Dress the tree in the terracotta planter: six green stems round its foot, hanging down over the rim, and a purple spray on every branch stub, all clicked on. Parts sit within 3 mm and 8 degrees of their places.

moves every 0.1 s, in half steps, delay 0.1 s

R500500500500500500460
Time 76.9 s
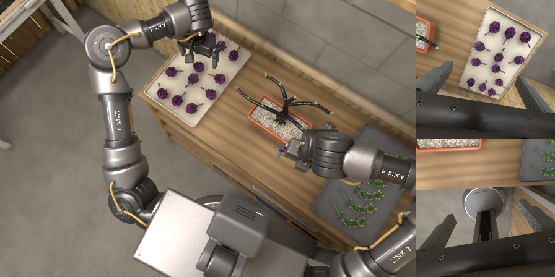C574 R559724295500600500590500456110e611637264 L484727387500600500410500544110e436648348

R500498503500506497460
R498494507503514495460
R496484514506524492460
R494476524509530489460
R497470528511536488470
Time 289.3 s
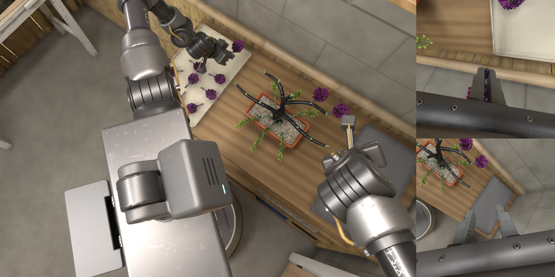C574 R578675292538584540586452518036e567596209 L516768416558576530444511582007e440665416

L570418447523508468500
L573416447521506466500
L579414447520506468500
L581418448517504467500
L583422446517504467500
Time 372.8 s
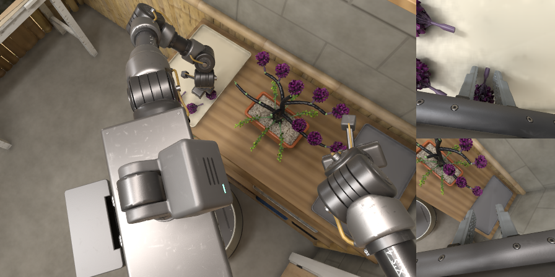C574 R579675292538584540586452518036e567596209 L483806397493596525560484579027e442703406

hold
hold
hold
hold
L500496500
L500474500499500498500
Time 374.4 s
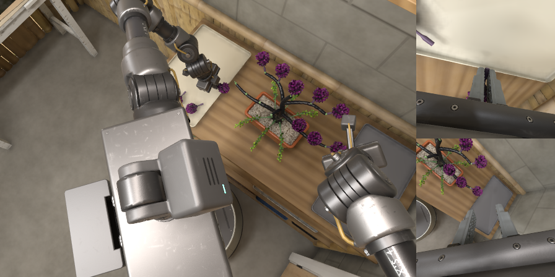C574 R579675292538584540586452518036e567596209 L499795395533594509541477588007e436685412

L523484462491482461500
L522482458492482460500
L518480456494482458500
L516476453495480460500
L514474452496478461500
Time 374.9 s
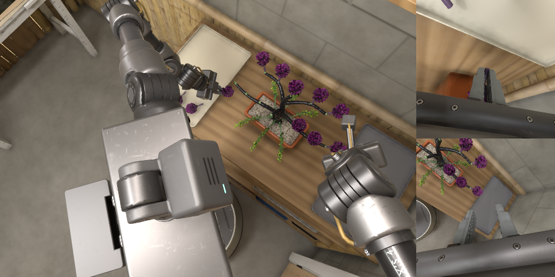C574 R579675292538584540586452518036e567596209 L504791387558581509522474594007e428689408

L516470453496476461500
L517468452498476460500
L517464452499476462500
L519462451500474463500e452580412
L520460455502474465500e461578407
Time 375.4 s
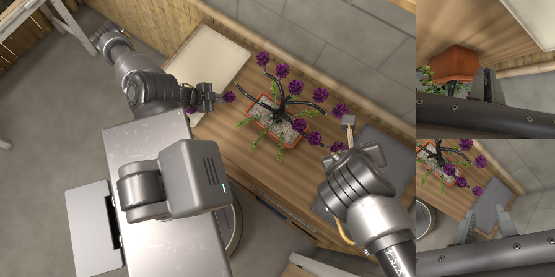C574 R579675292538584540586452518036e567596209 L508783374579558521493474596007e414705393

L524458457502474465500
L528454458502474465500
L530452462502472465500
L536450465502472465500
L540448469503472466500
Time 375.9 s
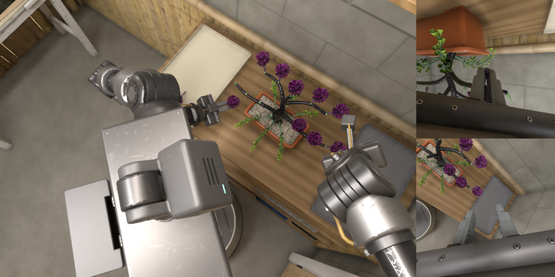C574 R578675292538584540586452518036e567596209 L514773364585533541465479591007e408723369

L549444475503472466500
L553444479503472466500
L559444487504472468500
L562448493504474471500
L558454498504478476500
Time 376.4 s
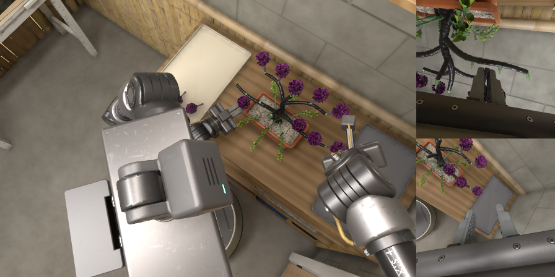C574 R579675292538584540586452518036e567596209 L527759359579509560440490580007e415740343

L554460502503482479500
L546472506502486483500
L539482509501490486500
L524492506
L510498502500498497500
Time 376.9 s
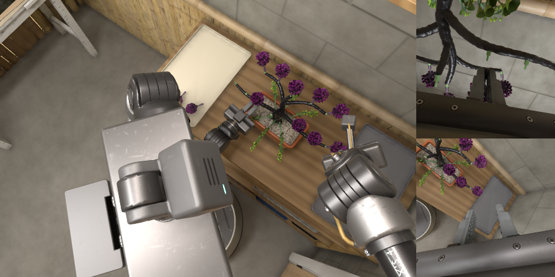C574 R579675292538584540586452518036e567596209 L538752360571496570430498571007e431749331

hold
hold
hold
L501502502
L501506502
L501510504
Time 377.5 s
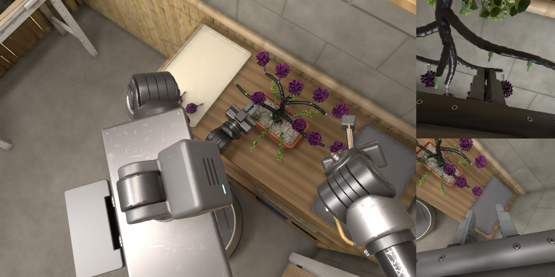C574 R579675292538584540586452518036e567596209 L539752360571496571429499571007e432750330

L501512504
L503512503
L503512500e507502505
L503514500
L501514502
